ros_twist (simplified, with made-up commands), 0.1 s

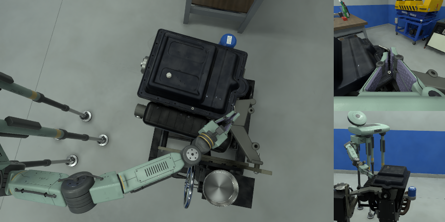R 514 832 1027, -11 95 -31, 99 11 -1, 4. Camera 476 552 1885, -14 9 -99, 56 83 0

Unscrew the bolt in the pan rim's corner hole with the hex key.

twist: {linear: {x: -0.013, y: 0.003, z: 0.001}, angular: {x: -0.02, y: 0.00, z: -1.33}}
gripper: {position: 0.000}
